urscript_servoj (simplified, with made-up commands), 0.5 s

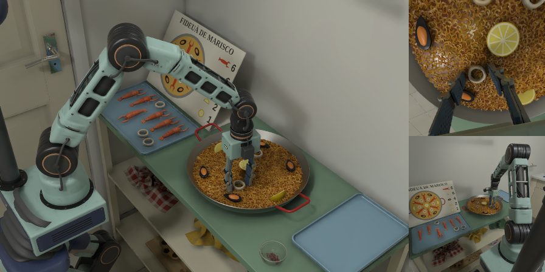R joints 29 30 2 100 -1 49 -105, 474 -229 822, 1 0 -100, 98 -20 1, 53. Torso joints 230. Base. Camera -302 -1101 1898, 47 63 -61, 80 -59 0
servoj([0.5036, 0.5181, 0.0329, 1.7523, -0.0175, 0.8639, -1.8359])
rq_move(157)
set_torso([0.230])
set_base([0.000, 0.000, 0.0000])

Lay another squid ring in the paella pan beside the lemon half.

servoj([0.4735, 0.4129, 0.0408, 1.7755, -0.0170, 0.9459, -1.7890])
rq_move(156)
